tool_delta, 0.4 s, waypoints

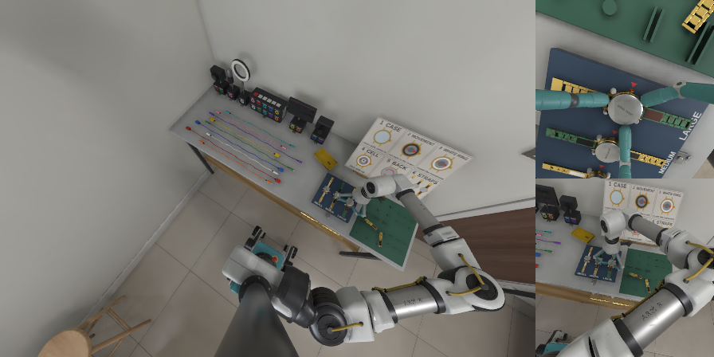R 427 948 223, 0 100 0, -68 0 -73, 43, tips 0 -27 168, 24 14 167, -24 14 168. Base. Camera 951, -1 93 36, 100 1 0

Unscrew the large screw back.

R500500500500500625497t500503500i498499501m502498500 B500500500
